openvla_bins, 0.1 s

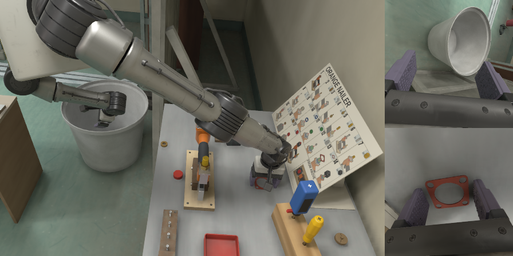R 251 188 1129, -8 74 67, -100 -9 -1, 71. L -391 -59 1359, -58 20 79, 1 -97 25, 94. Base. Camera 891, 8 -74 -67

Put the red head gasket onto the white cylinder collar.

128 128 128 128 128 128 89 128 128 128 128 128 128 255 128 128 128
